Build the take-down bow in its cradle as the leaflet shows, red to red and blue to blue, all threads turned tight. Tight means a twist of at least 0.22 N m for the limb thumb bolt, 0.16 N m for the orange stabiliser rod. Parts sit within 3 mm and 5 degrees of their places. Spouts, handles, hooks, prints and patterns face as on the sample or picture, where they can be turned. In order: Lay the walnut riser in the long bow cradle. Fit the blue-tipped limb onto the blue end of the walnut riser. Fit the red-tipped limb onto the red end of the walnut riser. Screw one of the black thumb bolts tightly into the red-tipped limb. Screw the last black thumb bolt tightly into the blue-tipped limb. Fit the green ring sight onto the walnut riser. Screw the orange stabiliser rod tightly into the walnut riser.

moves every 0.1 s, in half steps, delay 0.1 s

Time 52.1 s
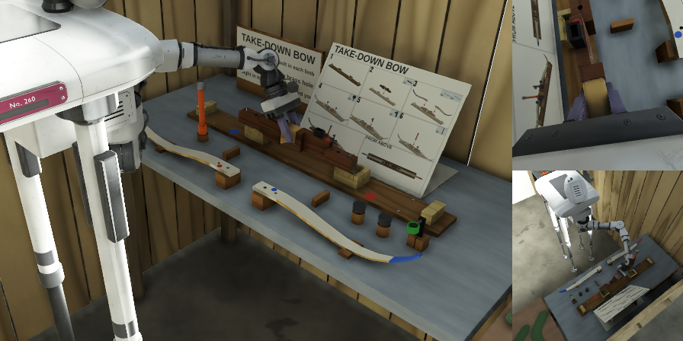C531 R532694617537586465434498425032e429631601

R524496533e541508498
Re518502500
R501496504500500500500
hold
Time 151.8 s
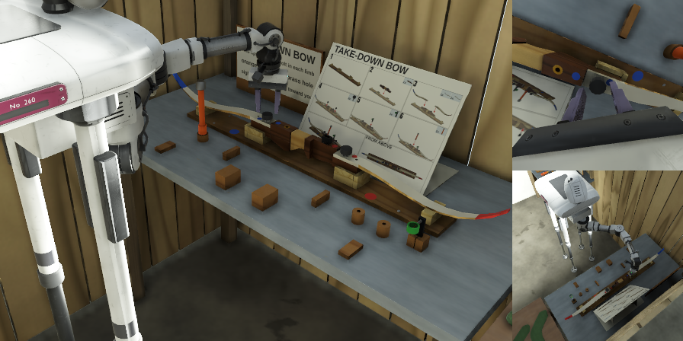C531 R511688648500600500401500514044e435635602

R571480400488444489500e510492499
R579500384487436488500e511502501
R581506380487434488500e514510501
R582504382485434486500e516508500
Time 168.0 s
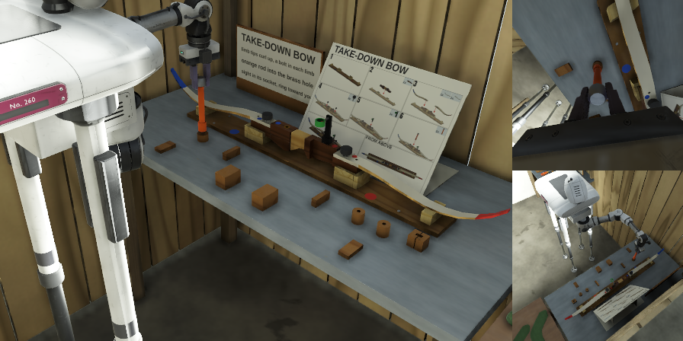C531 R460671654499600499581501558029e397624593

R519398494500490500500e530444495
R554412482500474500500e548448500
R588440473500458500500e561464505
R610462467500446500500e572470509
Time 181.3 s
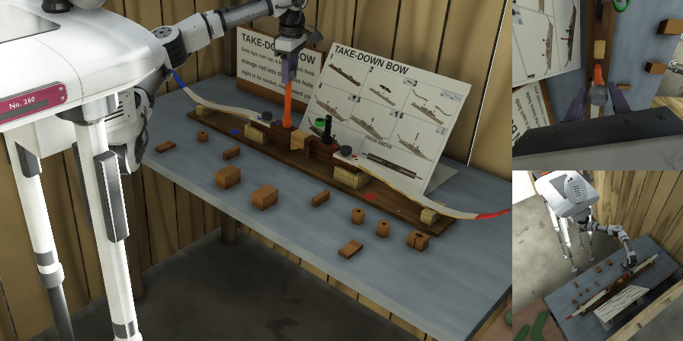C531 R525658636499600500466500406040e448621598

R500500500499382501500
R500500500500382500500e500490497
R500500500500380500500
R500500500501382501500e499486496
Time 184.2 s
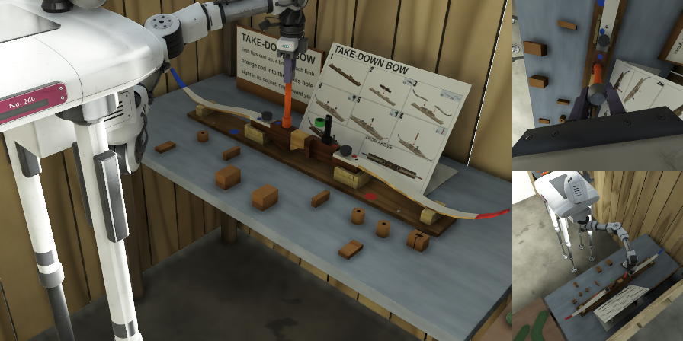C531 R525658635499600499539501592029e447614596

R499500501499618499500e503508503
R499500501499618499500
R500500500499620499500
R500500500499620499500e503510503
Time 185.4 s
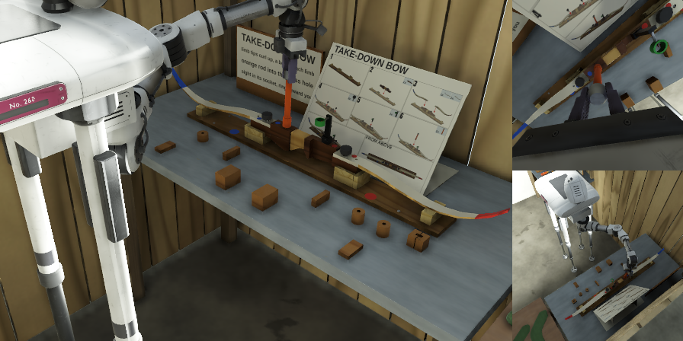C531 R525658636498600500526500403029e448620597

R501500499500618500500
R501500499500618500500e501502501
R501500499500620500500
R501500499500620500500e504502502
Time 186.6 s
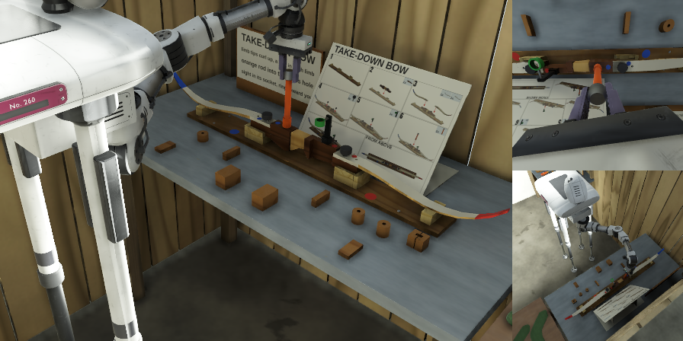C531 R525658636500600500420500560029e448624598

R500500500500552500500
hold
hold
hold
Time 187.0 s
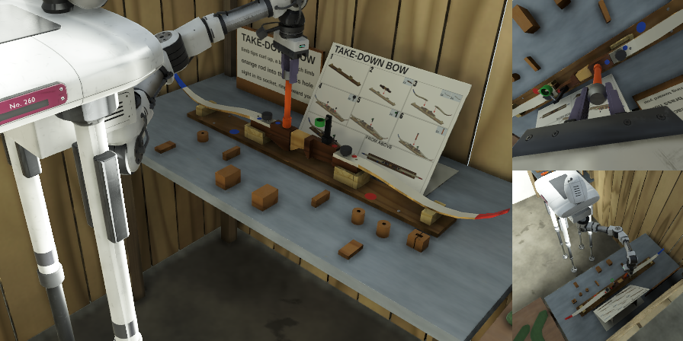C531 R525658635500600500450500587029e448625598

R500500500500494500511
R500500500500484500500
R500500500500460500500e496492498
R500500500500434500500
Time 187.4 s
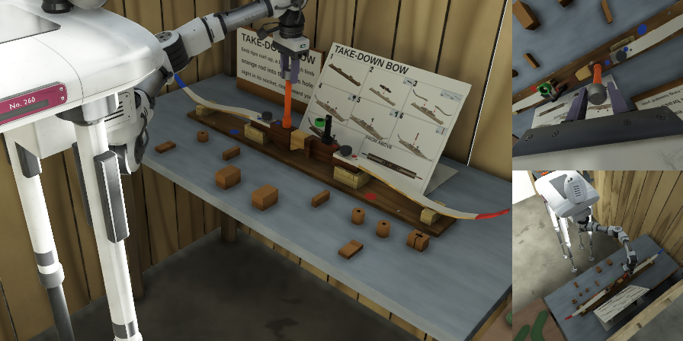C531 R525658636500600500444500583040e448625598

R499500501501408501500
R500500500501392501500e501496499
R500500500500384500500
R500498500500382500500e497490497
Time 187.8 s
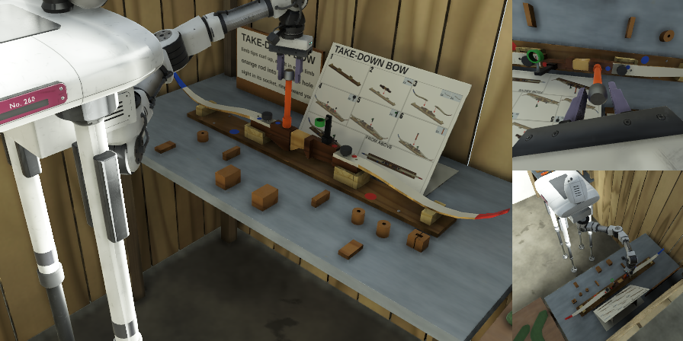C531 R525658636499600501405499531040e448624598

R499500501500382500500
R500500500500382500500
R500502500500382500500e499494499
R500500500500382500500
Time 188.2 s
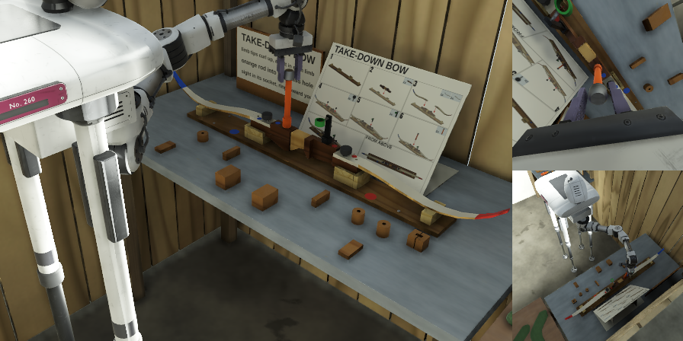C531 R525658636499600500412499452040e448623598

R500498500501380501500
R499498499500382500500e499492499
R500500500500382500500
R500500500500382500500e500488497
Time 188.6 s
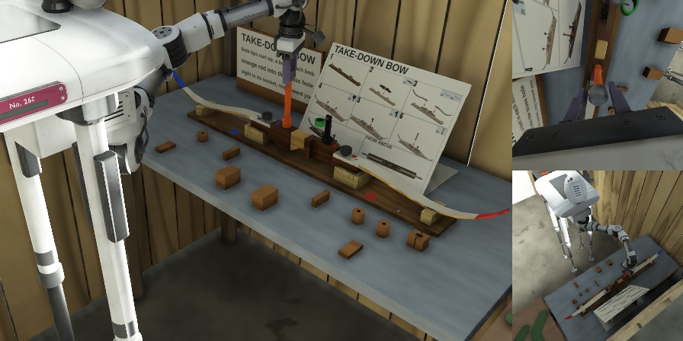C531 R525658636499600500475500403040e448621598

R500500500499382501500
R500500500500382500500
R500500500500382500500e499492499
R500500500500382500500
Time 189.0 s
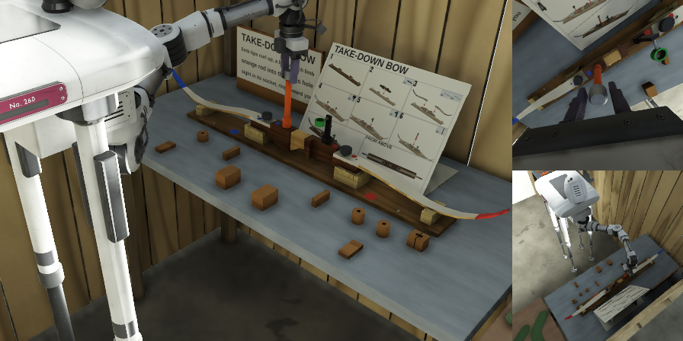C531 R525658636499600500554501416040e448620597

R500498500500382500500e500486497
R500500500500382500500
R500500500501380501500e499488496
R500500500500380500500
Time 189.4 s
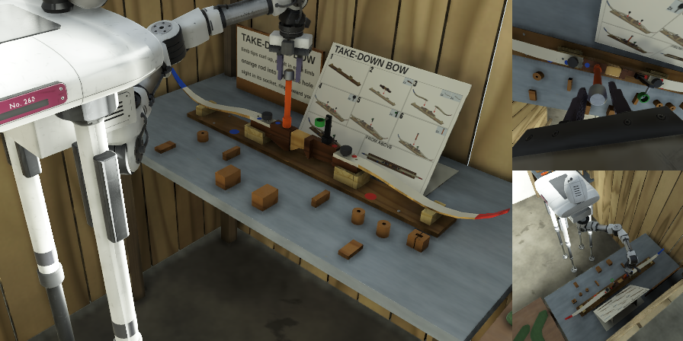C531 R525658636499600499598501483040e447618597

R501500499500382500500e500488497
R500500500500382500500
R500500500500382500500e500486497
R500500500500382500500
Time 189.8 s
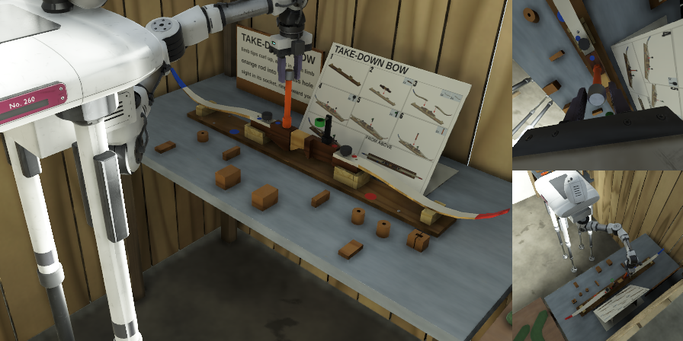C531 R525658635499600499579501561040e447616596

R499500501500382500500e499484496
R500500500500384500500
R500498500500396500500
R501500499500416500500e499488496
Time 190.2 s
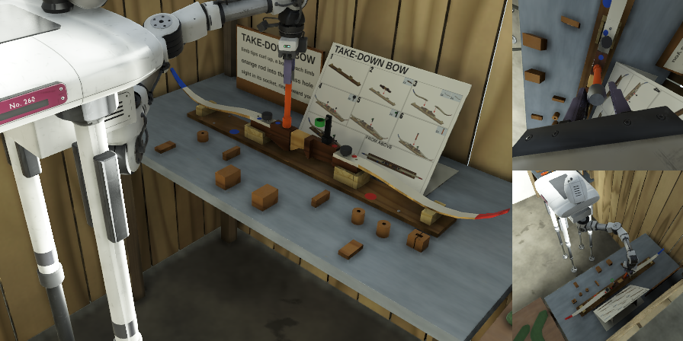C531 R525658636499600499511501599040e447613595

R500500500500450500500
R500500500500480500500
R500500500
hold
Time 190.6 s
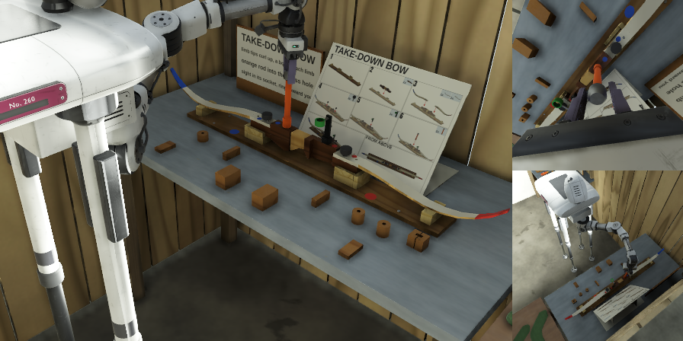C531 R525658636500600499480500598040e447612595

hold
R500500500500504500460
R500500500500510500500
R500500500500536500500
R500500500500564500500
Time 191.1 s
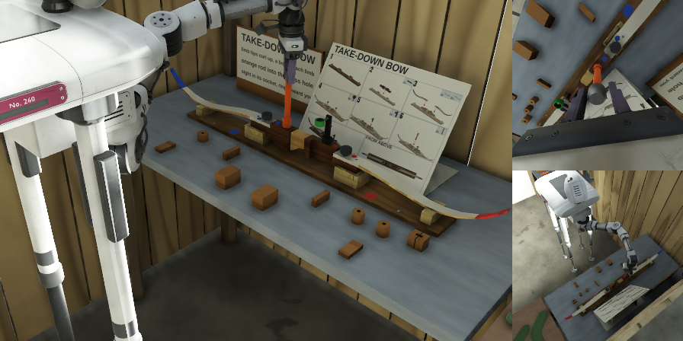C531 R525658636500600499485500599040e447612595

R500500500500592500500e500510503
R500500500500608500500
R500500500500616500500
R499500501500618500500e503510503
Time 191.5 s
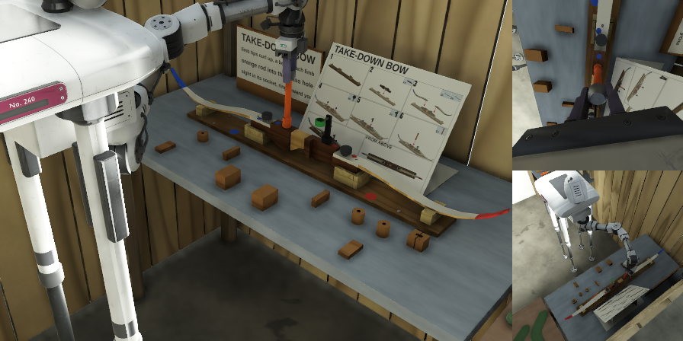C531 R525658635499600499549501587029e447614596

R499500501500618500500
R499500501500618500500
R500500500500620500500e500510503
R500500500499620499500
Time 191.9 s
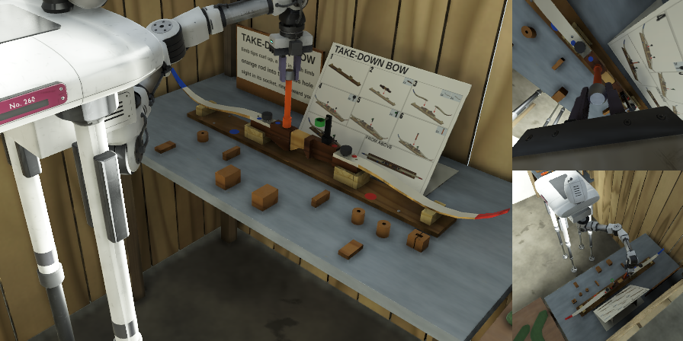C531 R525658635499600499597502524029e447617596

R500500500499618499500e501506501
R501500501499618499500
R500500500499620499500e501506501
R500500500499620499500
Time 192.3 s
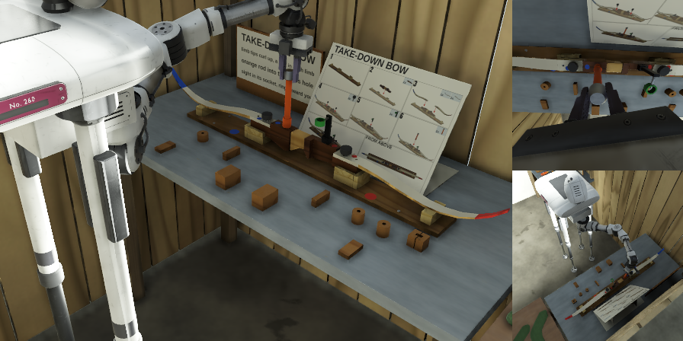C531 R525658636498600499583501445029e448618597

R500500500499618499500
R500500500499618499500e500506503
R500500500499618499500
R500500500499620499500
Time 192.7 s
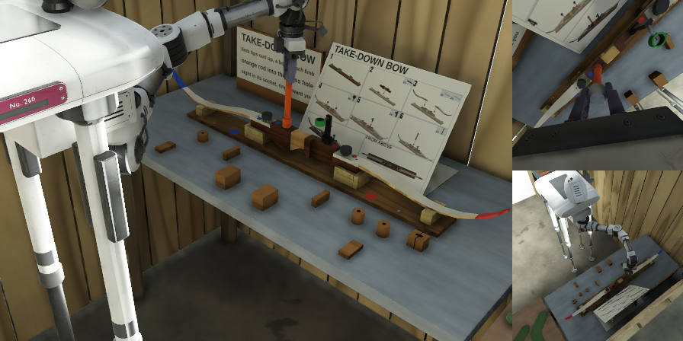C531 R525658636498600500516500401029e448620597

R500500500499620499500e503506503
R501500499500620500500
R501500499500618500500e500502500
R500500500500618500500
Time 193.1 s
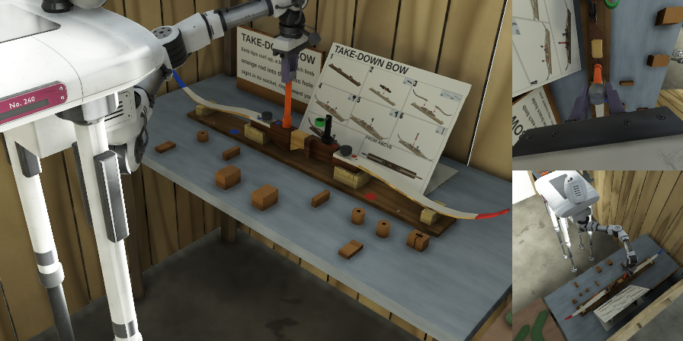C531 R525658636499600501438500422029e448621598

R500500500499618501500e503504500
R500500500500620500500
R500500500500620500500e501504501
R500500500500620500500
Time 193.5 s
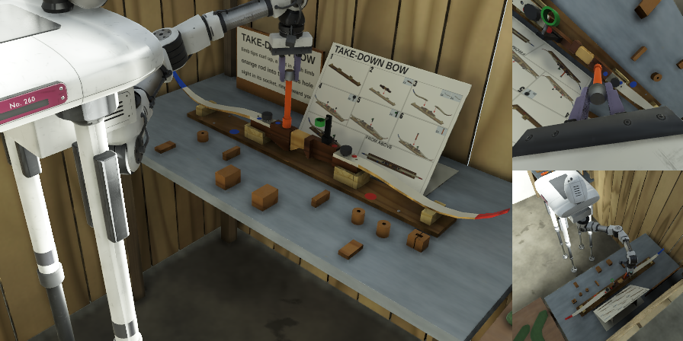C531 R525658636499600501400499493029e448623598

R500500500500618500500e504502502
R500500500500616500500
R500500500500604500500
R500500500500586500500e503498500
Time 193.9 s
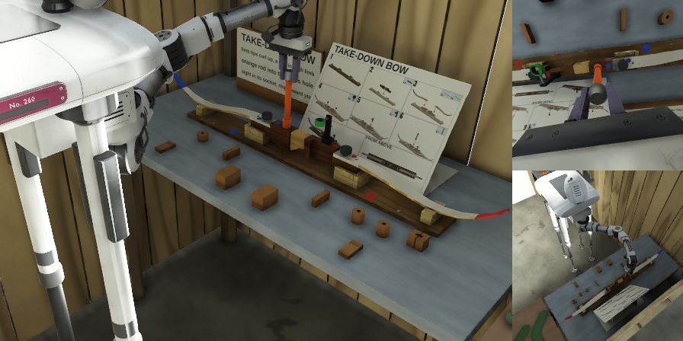C531 R525658636500600500426500567029e448624598

R500500500500552500500
hold
hold
hold
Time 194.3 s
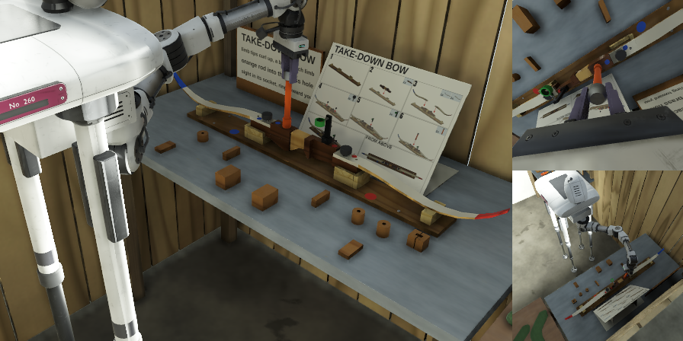C531 R525658636500600500450500587029e448624598

R500500500500494500511
R500500500501484501500
R500500500501460501500
R500500500500434500500
R500500500500410500500e500494500
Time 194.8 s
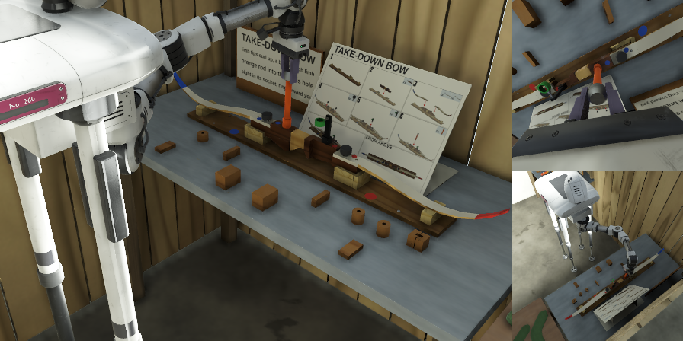C531 R525658636500600500440500580033e448624598

R500500500501398501500
R499498501501392501500
R500500500500390500500e501494499
R500500500500388500500
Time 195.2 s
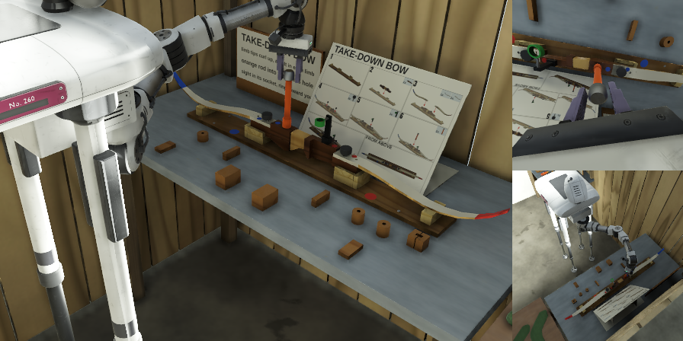C531 R525658636499600501403499525040e448624598

R500500500500388500500
R500500500500390500500e501492499
R500500500500390500500
R500498500500390500500
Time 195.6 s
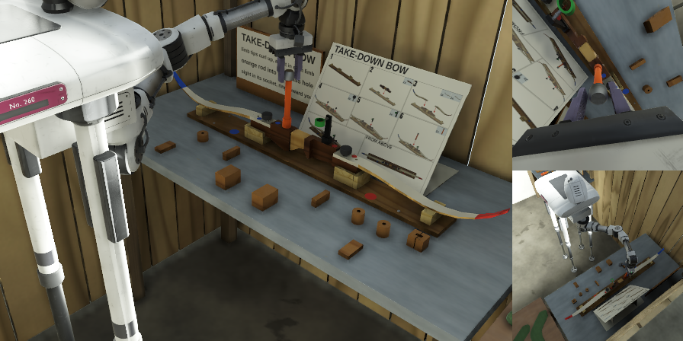C531 R525658636499600500413499450040e448623598

R499498499500388500500e503494500
R500500500500388500500
R500500500500392500500e500488497
R500500500500402500500
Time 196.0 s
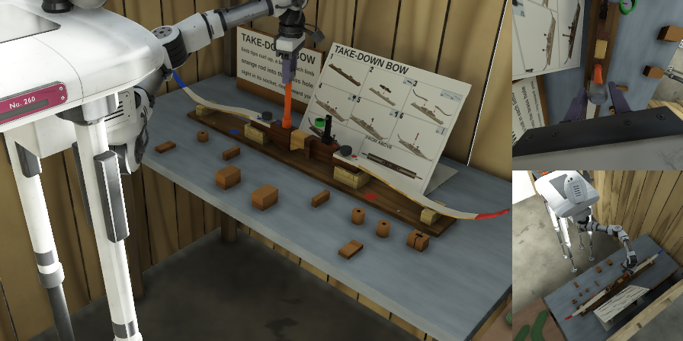C531 R525658636499600500473500404040e448621598

R499500501499416501500
R500500500499448501500
hold
hold
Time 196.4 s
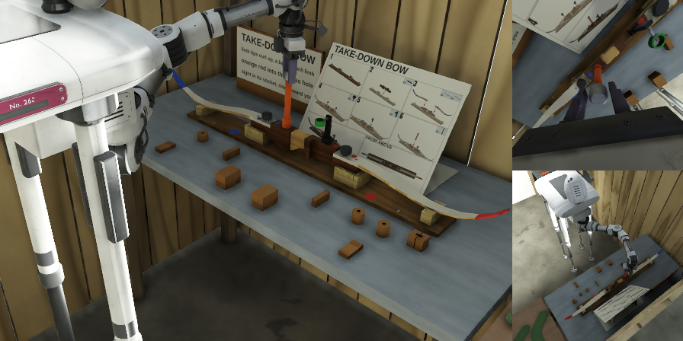C531 R525658636498600499529500404040e448621597

hold
R500500500500504500460
R500500500500512500500
R500500500500536500500e496496498
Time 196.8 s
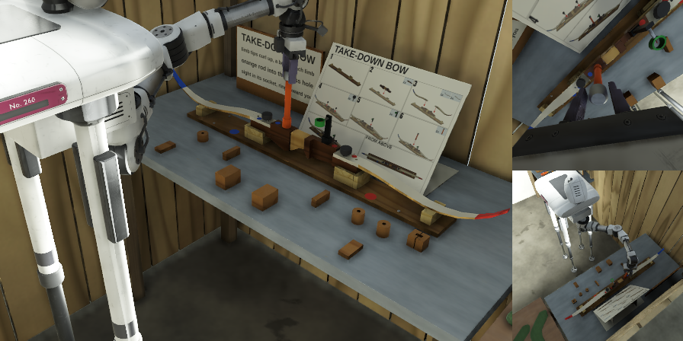C531 R525658636498600499529500404040e448621597

R500500500500564500500
R500500500500588500500
R500500500500602500500e499506501
R500500500499610499500
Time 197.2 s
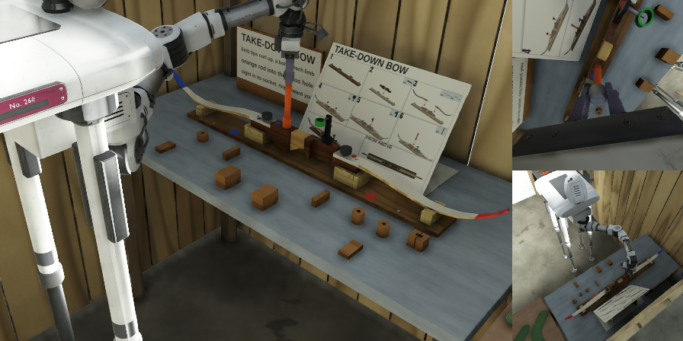C531 R525658635498600500482500402029e448621597

R500500500499612499500
R500500500500612500500e499504501
R500500500499612499500
R499500501499610499500e496502501
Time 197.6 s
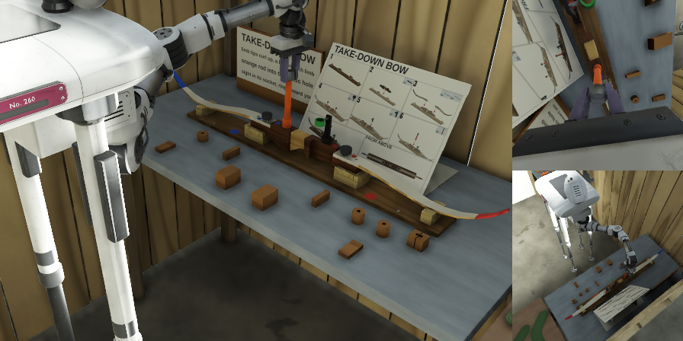C531 R525658635498600500418499443029e448622598

R500500500499608499500
R500500500499600499500
R500500500499586499500e499506501
R500500500500554500500
